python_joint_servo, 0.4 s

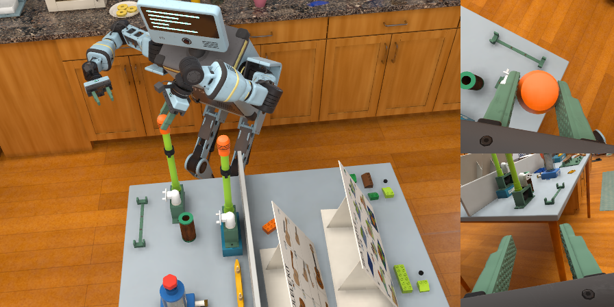R joints 139 116 -115 129 -17 42 -88, 382 -338 159, 54 83 -9, 84 -55 1, 48. L joints 153 33 -78 71 -75 91 5, 605 171 414, 42 -37 -83, -65 -76 0, 38. Torso joints 334. Base. Camera 1553 1040 1514, -59 -38 -71, -50 86 -5
right.servo_j([2.432, 2.020, -2.007, 2.254, -0.298, 0.725, -1.540])
right.gripper.move(0.048)
left.servo_j([2.672, 0.572, -1.363, 1.235, -1.304, 1.583, 0.085])
left.gripper.move(0.038)
torso.move(0.334)
base.move(0.000, 0.000, 0.000)

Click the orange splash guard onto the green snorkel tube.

right.servo_j([2.433, 2.014, -2.009, 2.251, -0.297, 0.722, -1.539])
left.servo_j([2.627, 0.612, -1.368, 1.317, -1.320, 1.540, 0.110])
left.gripper.move(0.000)
